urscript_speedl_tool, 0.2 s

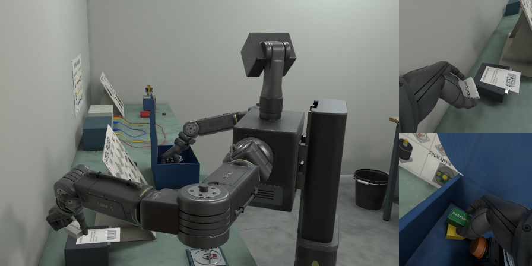R -111 611 1591, 5 96 -27, -98 0 -18, 15, tips 13 20 104, 13 58 106, 5 37 53, -9 36 47, -18 35 43. L -292 494 909, 19 93 32, 87 0 -50, 29, tips 13 -10 105, 12 -65 105, 5 -38 52, -9 -36 47, -18 -35 43. Base. Camera 655, 1 26 96, 100 -2 0

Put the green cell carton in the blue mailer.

speedl(in_tool([0.001, 0.000, 0.003, 0.00, 0.00, 0.00]), a=5) # right
rq_move(255) # right
set_thumb([0.001, -0.007, 0.002]) # right
set_index([-0.003, 0.006, 0.000]) # right
set_middle([0.000, 0.000, 0.000]) # right
set_ring([0.000, 0.000, 0.000]) # right
set_little([0.000, 0.000, 0.000]) # right
speedl(in_tool([0.000, 0.000, 0.000, 0.00, 0.00, 0.00]), a=5) # left
rq_move(211) # left
set_thumb([0.000, 0.000, 0.000]) # left
set_index([0.000, 0.000, 0.000]) # left
set_middle([0.000, 0.000, 0.000]) # left
set_ring([0.000, 0.000, 0.000]) # left
set_little([0.000, 0.000, 0.000]) # left
set_base([0.000, 0.000, 0.00])
